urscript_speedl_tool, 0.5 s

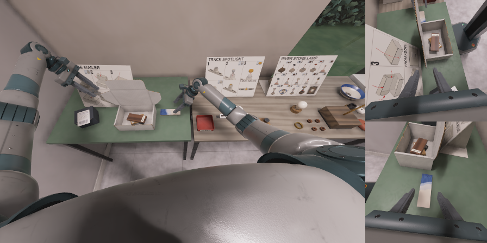R -51 709 513, -58 81 -1, -2 0 100, 76. L -530 557 515, 39 92 1, 2 0 -100, 47. Base. Camera 784, 0 88 48, 100 0 0

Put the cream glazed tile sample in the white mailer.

speedl(in_tool([-0.007, -0.003, 0.110, 0.01, 0.00, -0.02]), a=5) # right
rq_move(104) # right
speedl(in_tool([0.000, 0.000, 0.000, 0.00, 0.00, 0.00]), a=5) # left
rq_move(162) # left
set_base([0.000, 0.000, 0.000])
